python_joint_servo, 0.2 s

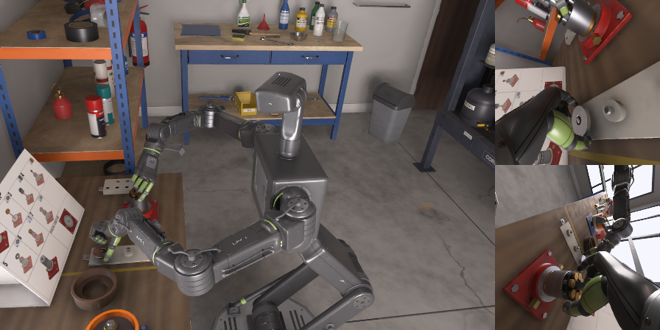R joints 79 60 -73 111 97 -54 -59, 495 -164 106, 52 4 -86, -10 100 -1, 47, tips 15 4 125, 15 90 126, 7 43 74, -10 41 63, -21 39 59. L joints 84 27 -91 85 66 -44 -13, 605 30 26, 42 14 -90, -33 94 0, 44, tips 15 -6 125, 15 -87 126, 6 -44 75, -10 -40 66, -22 -39 60. Torso joints 357. Base. Camera 370 1039 992, -18 -82 -54, -98 17 6
right.servo_j([1.379, 1.041, -1.270, 1.935, 1.690, -0.938, -1.023])
right.gripper.move(0.047)
right.move_thumb(0.015, 0.004, 0.125)
right.move_index(0.015, 0.090, 0.126)
right.move_middle(0.007, 0.043, 0.074)
right.move_ring(-0.010, 0.041, 0.063)
right.move_little(-0.021, 0.039, 0.059)
left.servo_j([1.462, 0.470, -1.591, 1.487, 1.160, -0.767, -0.220])
left.gripper.move(0.044)
left.move_thumb(0.015, -0.006, 0.125)
left.move_index(0.015, -0.087, 0.126)
left.move_middle(0.006, -0.044, 0.075)
left.move_ring(-0.010, -0.040, 0.066)
left.move_little(-0.022, -0.039, 0.060)
torso.move(0.357)
base.move(0.000, 0.000, 0.000)

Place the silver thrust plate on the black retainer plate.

right.gripper.move(0.048)
right.move_thumb(0.016, 0.004, 0.125)
right.move_middle(0.007, 0.044, 0.074)
right.move_ring(-0.010, 0.040, 0.064)
left.gripper.move(0.032)
left.move_thumb(0.015, -0.012, 0.125)
left.move_index(0.015, -0.082, 0.125)
left.move_little(-0.021, -0.040, 0.059)
